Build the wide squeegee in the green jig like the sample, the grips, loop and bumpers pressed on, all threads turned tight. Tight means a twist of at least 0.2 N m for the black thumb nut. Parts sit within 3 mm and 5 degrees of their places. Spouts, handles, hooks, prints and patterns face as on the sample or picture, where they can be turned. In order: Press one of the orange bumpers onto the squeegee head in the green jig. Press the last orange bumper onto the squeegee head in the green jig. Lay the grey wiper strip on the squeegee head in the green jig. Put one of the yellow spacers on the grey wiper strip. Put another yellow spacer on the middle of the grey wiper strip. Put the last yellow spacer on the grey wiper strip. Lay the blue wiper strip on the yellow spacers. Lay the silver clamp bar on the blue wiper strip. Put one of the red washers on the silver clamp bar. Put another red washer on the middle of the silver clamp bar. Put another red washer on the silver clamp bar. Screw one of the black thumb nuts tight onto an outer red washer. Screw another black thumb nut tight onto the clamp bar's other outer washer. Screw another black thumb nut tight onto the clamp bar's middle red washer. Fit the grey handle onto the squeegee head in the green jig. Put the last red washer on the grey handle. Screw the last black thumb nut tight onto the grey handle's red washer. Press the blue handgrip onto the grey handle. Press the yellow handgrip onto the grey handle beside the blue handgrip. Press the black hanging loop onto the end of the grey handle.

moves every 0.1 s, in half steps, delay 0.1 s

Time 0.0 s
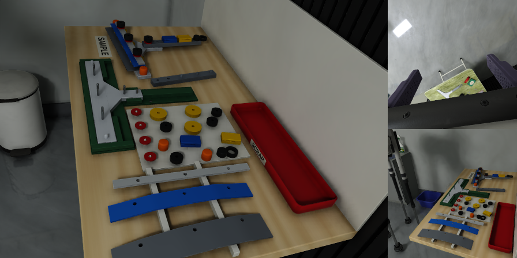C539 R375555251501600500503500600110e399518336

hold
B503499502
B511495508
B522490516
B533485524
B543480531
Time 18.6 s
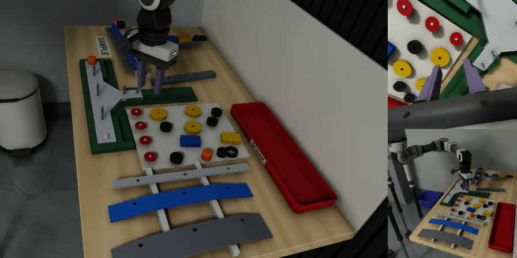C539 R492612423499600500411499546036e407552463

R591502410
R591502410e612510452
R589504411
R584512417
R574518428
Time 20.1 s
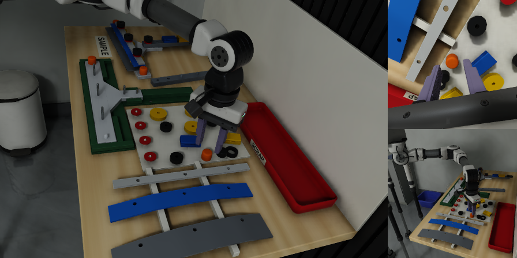C539 R528622388500600500411500546036e453557440

R500530500
R500522500
R500514500
hold
hold
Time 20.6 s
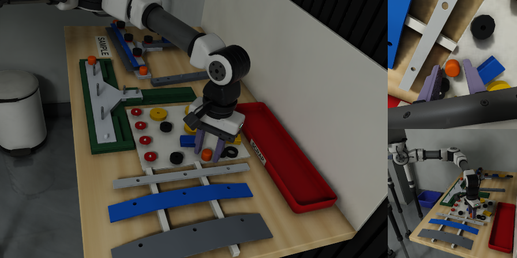C539 R528628388500600500411500546036e453560439

R500500500500500500476
hold
hold
hold
hold
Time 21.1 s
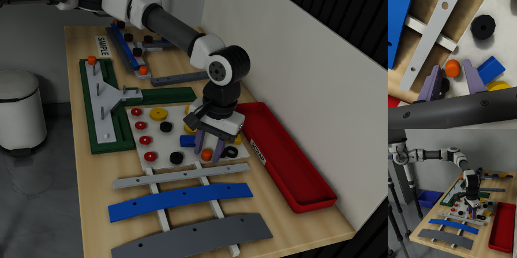C539 R528628388500600500411500546029e453560439

hold
hold
hold
R500480500
R497456501
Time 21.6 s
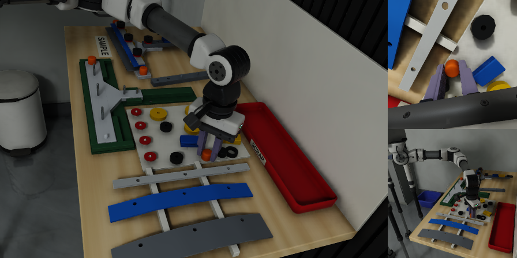C539 R528628388500600500411500546023e453560439

R484434502
R463424503
R429444507e454480538
R397472510e432492553
R381492512
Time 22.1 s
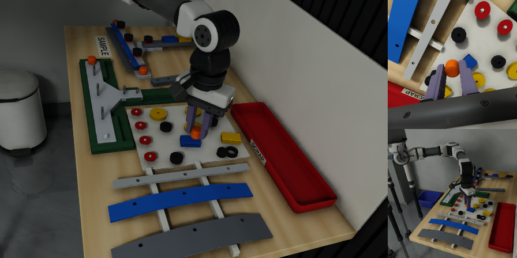C539 R517613389501600500411500546023e448553445

R377498510
R378502508
R380502509
R388500511
R399500509e422508526
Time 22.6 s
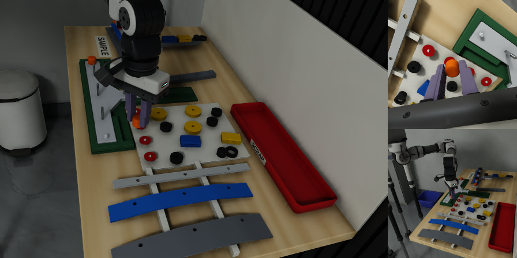C539 R484612392501600500411501546023e425552458

R425502506e442508516
R453502503
R477502503
R493500501
hold
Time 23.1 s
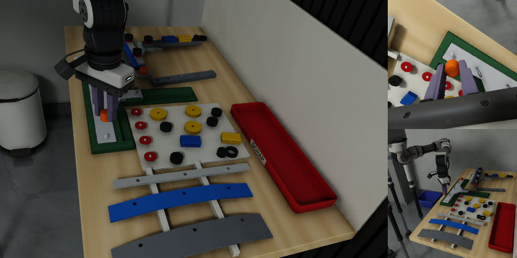C539 R470612393500600500411500546023e411552462

hold
R501514498
R501528498
R501540498
R501544498
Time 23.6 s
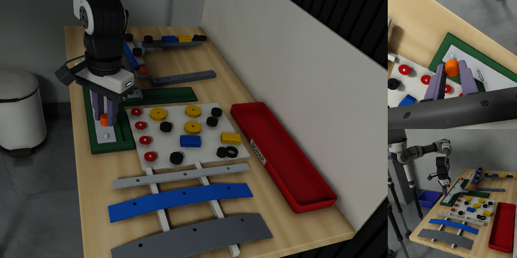C539 R470616393500600500411500546023e411553462

R501538498
R500528500
R500520500
R500514500
hold
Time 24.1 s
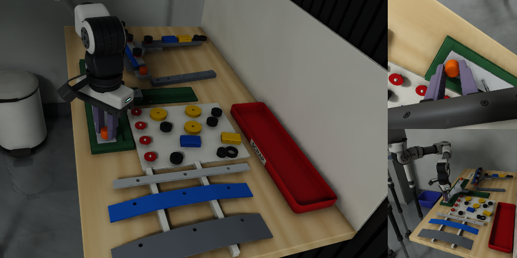C539 R470625393500600500411500546023e412558462

R500502500
hold
hold
hold
R500504500
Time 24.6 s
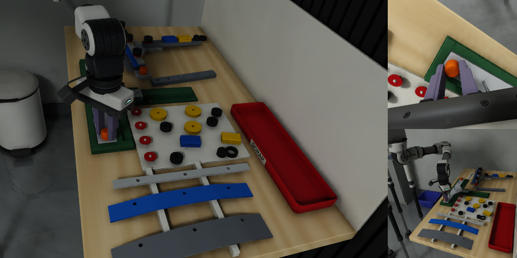C539 R470625393500600500411500546023e412558462

R500510500
R500512500
R500516500
R500520500
R500526500
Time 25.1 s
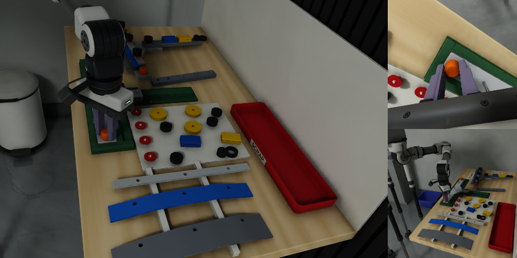C539 R470626393500600500411500546023e412558462

R500530500
R500536500
R502502501
hold
hold
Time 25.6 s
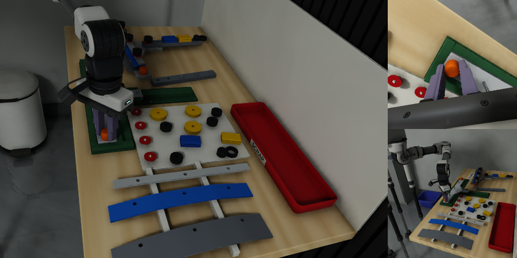C539 R470626393500600500411500546023e412558462

R500502500
hold
hold
R498500499
R498498499
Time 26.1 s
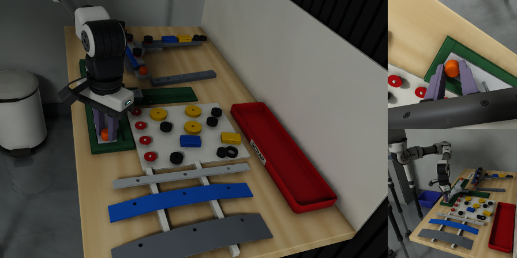C539 R470626393500600500411500546023e412558462

hold
hold
R500498500
hold
R500498500
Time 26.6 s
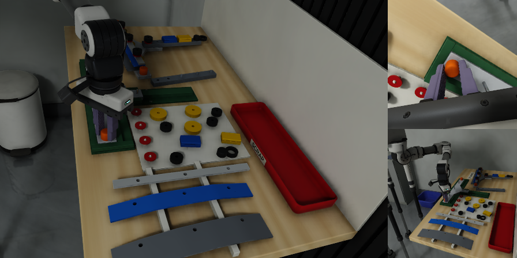C539 R470626393500600500411500546023e412558462

hold
R500498500
hold
hold
R500498500500500500511
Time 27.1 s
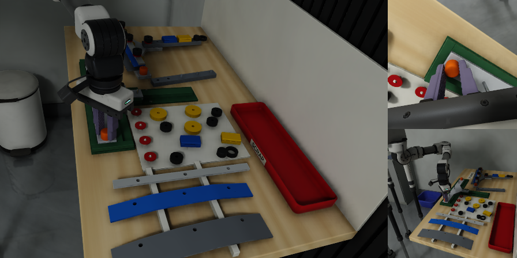C539 R470625393500600500411500546023e412558462

hold
hold
R500500500
hold
hold
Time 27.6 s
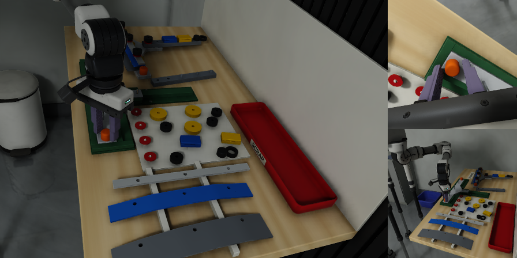C539 R470625393500600500411500546034e412558462

hold
hold
hold
hold
R500502500
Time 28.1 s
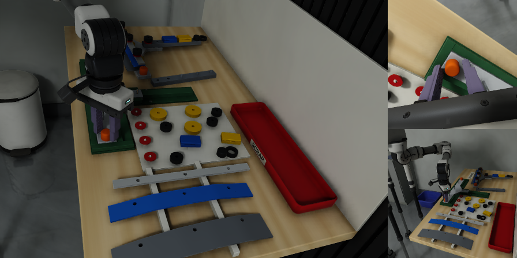C539 R470625393500600500411500546034e412558462

hold
hold
hold
R500478500
R501454498500498500500
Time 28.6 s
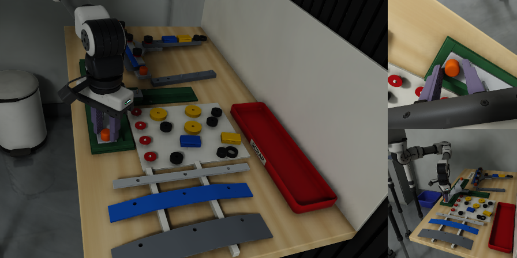C539 R470625393500600500411500546034e412558462

R514438484500480500500
R531436466500456500533
R550460443499430502500
R563490428499410502500e606500460
R569504419501400503500e613508450
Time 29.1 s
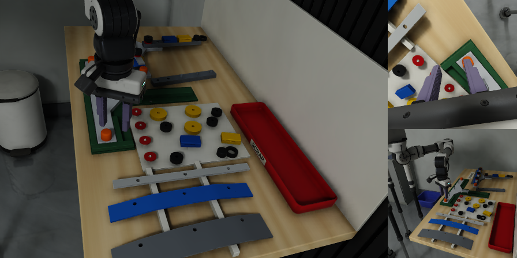C539 R478612384500600500400500508045e422551459

R570506418501398503500
R570506418499398502500
R569506419500398500500
R569504419500398500500
R572504418500398500500e576506425
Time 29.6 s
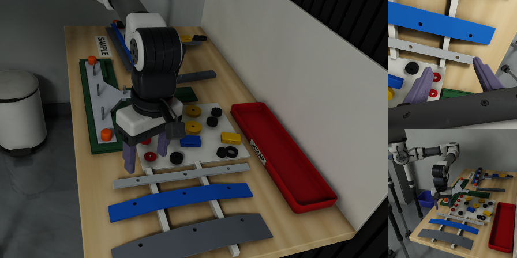C539 R497613361499600500435500424067e451552442

R572506418500398500500e569512419
R569508419500400500500
R569512421500408500500
R566520427500422500500
R549528445500452500500
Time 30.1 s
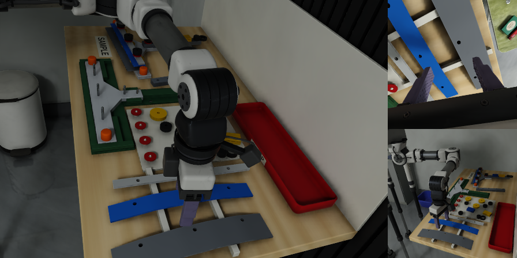C539 R516615339499600500520500402067e469554420

R529528469501480498500
R514518489
hold
hold
R500500500
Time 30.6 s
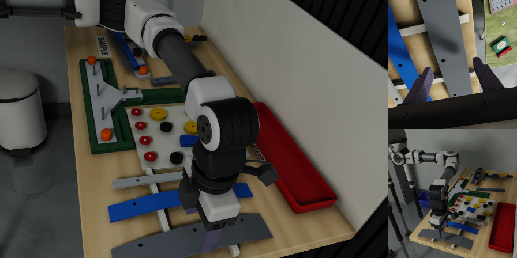C539 R522620333500600500534500406067e474556410

R500502500
R502510501
R505518502500498500500
R505524502
R504528502
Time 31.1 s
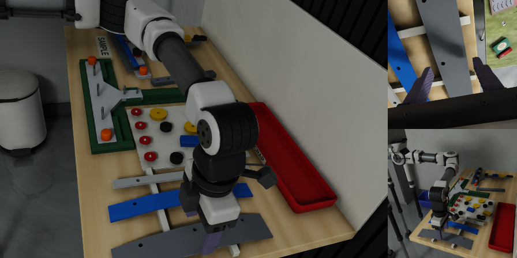C539 R522622333500600500535500406067e474557410

R502524501
R501518498
hold
hold
R500500500500500500487
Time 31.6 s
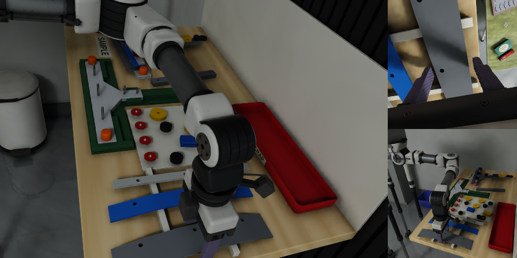C539 R523627333500600500535500406067e474560409

hold
hold
hold
R499500502500500500497
hold
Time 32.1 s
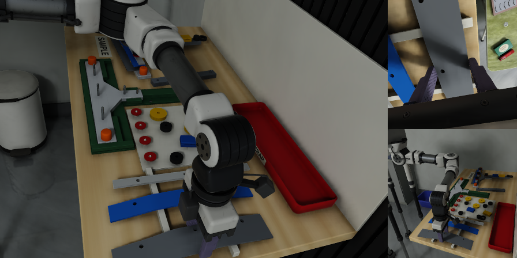C539 R523627333500600500535500406052e474560409

R500500500
hold
hold
R500478500
R500454500
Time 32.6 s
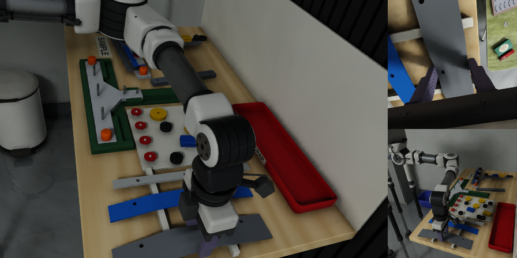C539 R523627333500600500535500406052e474560409

R500424500
R499402502
R495388511500504500500e496450509
R486392522500510500500
R463424553500524500500
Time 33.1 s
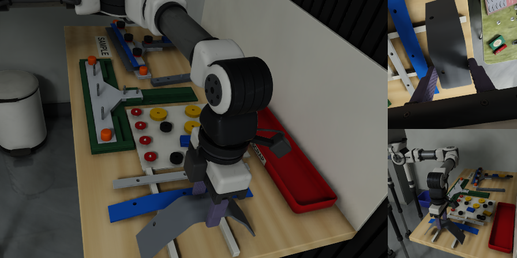C539 R522603335501600500533500406052e474550411

R442462584500540500500
R430488600499546502500
R428498601500548500500
R426500600500548500500e421518592
R426500600500548500500
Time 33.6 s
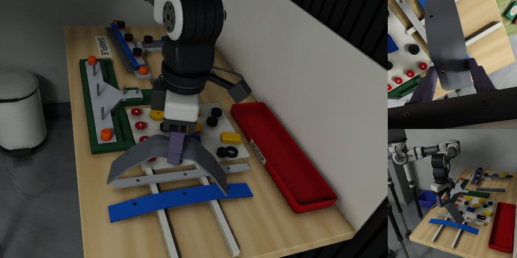C539 R505595358501600500496500400052e460545432

R428502601500548500500
R428504601500548500500
R428502601500548500500
R428500601500548500500
R428500601502548501500e369486551
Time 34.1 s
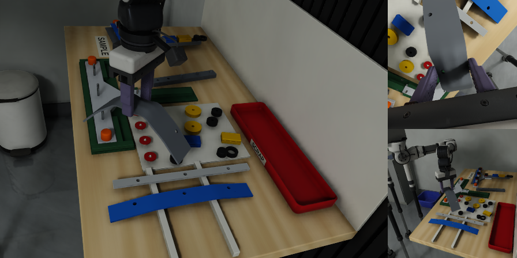C539 R486595385501600500453500412052e433550454

R428502601502548501500e365490540
R428500601500548500500e365510527
R429500599500548500500e360514518
R428502601500548500500e359486502
R431502598500546500500e363488493
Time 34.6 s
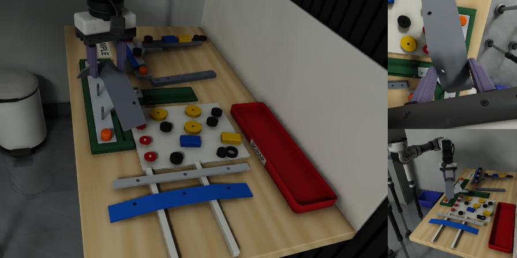C539 R466595413501600500419500441052e396551464

R439502587502542501500e389508487
R451510570502534501500
R471530544502522501500
R488548521500510500500
R498556505
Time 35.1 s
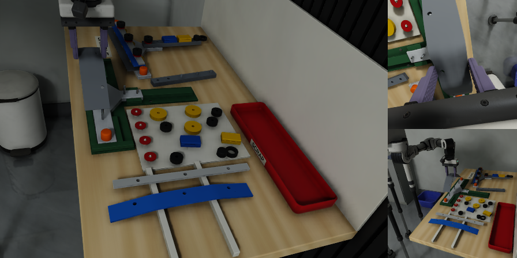C539 R453600431500600500405500468052e368553461

R500556500
R501550498
R501540498
R500522500
R500506500
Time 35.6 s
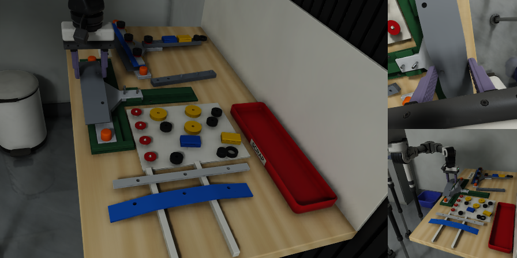C539 R452613432500600500405500468052e367560460

hold
hold
R500508500
R500518500
R500520500
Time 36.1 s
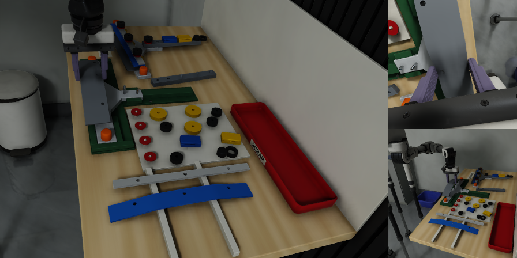C539 R452614432500600500405500468052e367561460

R500516500
R500514500
R500514500
R500516500
R500516500e499518497
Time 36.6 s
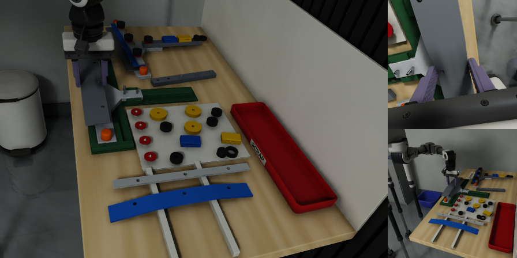C539 R452619432500600500405500468052e366563460

R500518500e496516498
R500520500
hold
hold
R500500500
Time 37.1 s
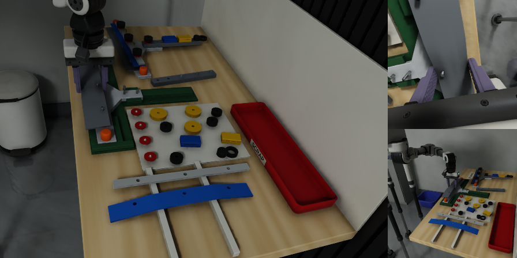C539 R452623432500600500405500468052e366566459

hold
R500502500
R500508500
R500514500
R500518500
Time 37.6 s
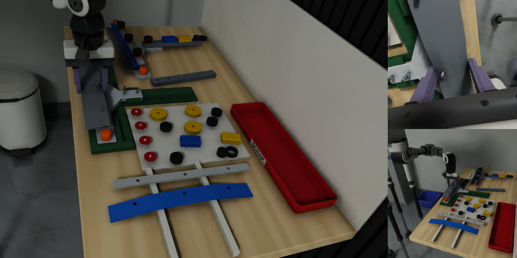C539 R452624432500600500405500468052e366566459

R500518500500500500513
hold
hold
hold
hold
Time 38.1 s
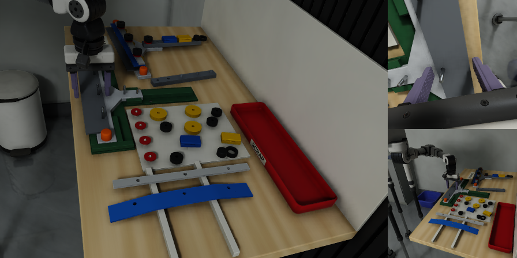C539 R452627432500600500405500468065e366567459

hold
R500480500
R503456499
R517436497500494500500
R538432493500488500491
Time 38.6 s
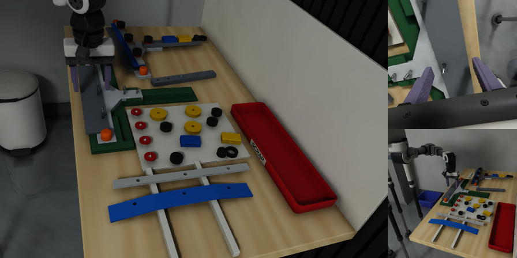C539 R453620431500600500405500468065e366565460

R575458485500476500500e588488520
R606492480500466500500
R621512476499462502500
R621518476500462500500
R611524478500468500500
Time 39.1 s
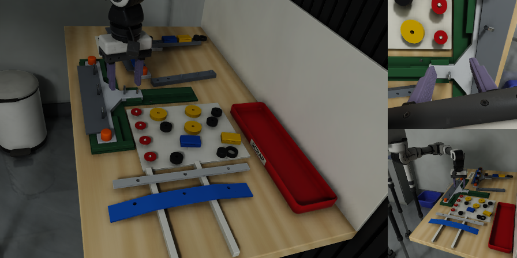C539 R478614427499600500417499444056e392561464

R597528480500474500500
R570530486501484498500
R541528492e536524488
R518518499e514520493
R504508500e503508497
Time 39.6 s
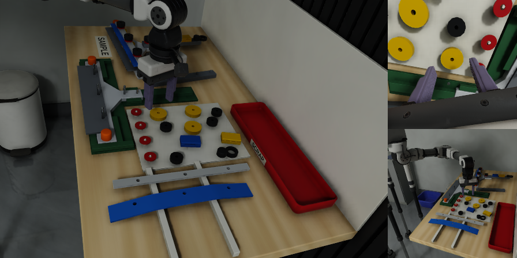C539 R497621423500600500428500431056e414565460

Re500498500
hold
hold
R500510500
R498520499
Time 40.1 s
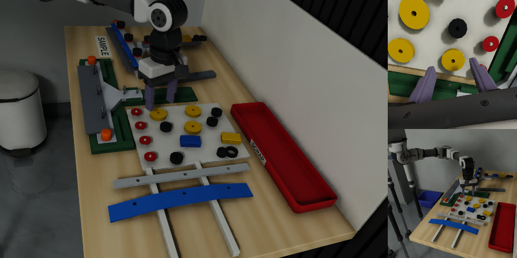C539 R497622423500600500427500431056e415565460

R499528497
R499530497
R500526500
R500518500
R500510500
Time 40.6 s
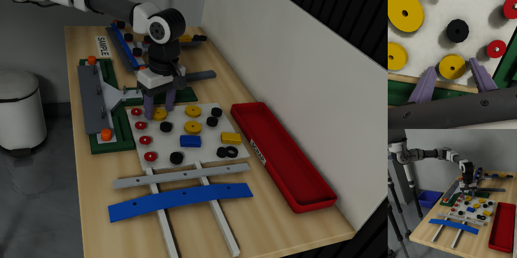C539 R497629422500600500427500431056e414568460

hold
hold
R500500500500500500481
hold
hold
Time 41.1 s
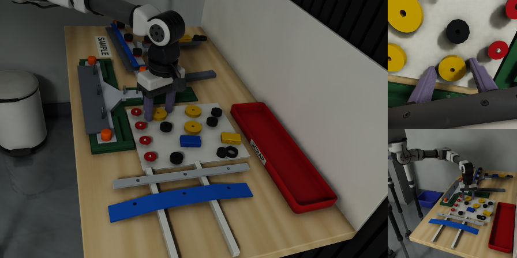C539 R497630422500600500427500431056e414569460

hold
hold
R500500500500500500495
hold
hold
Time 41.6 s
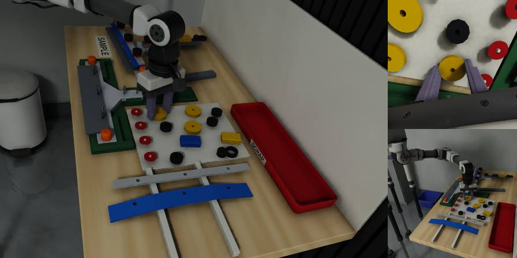C539 R497630422500600500427500431040e414569460

R500478500
R497454501
R486426498
R468414492
R432430480e452476513
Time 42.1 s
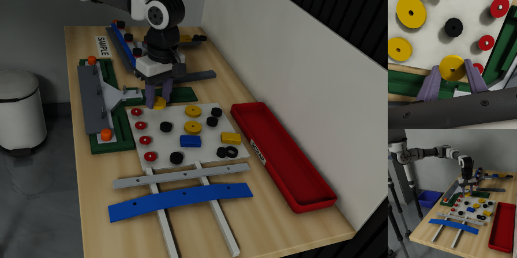C539 R495618422501600500427501431040e413564461

R399460470
R390480468
R395488470
R421494475
R450496484
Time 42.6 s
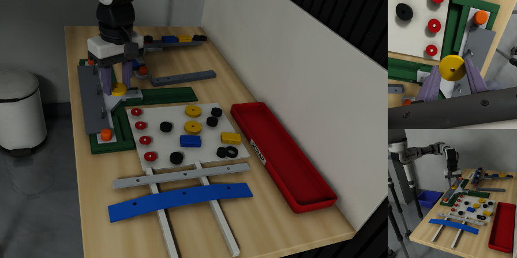C539 R470609415501600501427501431040e396560464

R475498493
hold
hold
hold
R499512487
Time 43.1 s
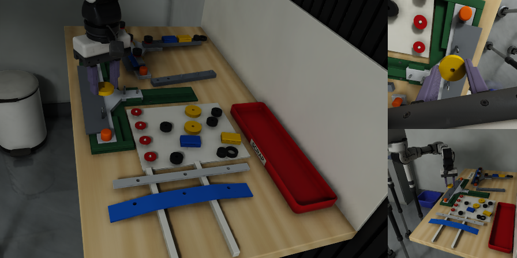C539 R465608413500600500427500431040e390560464

R497522477
R496528479
R499528488
R499526493e498522499
R501522498
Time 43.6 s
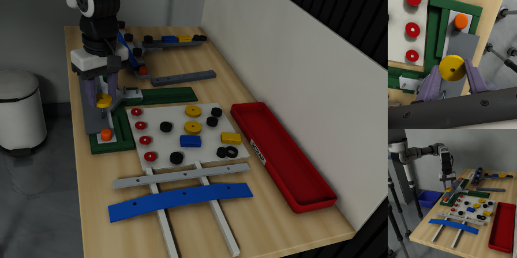C539 R465615409500600500427500431040e392563463

R500520500
R500520500
R500520500
R500520500
R500512500
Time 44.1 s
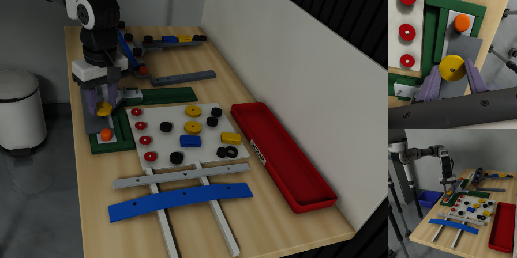C539 R464620409500600500427500431040e392566463

hold
hold
R500508500
R500518500
R501520498
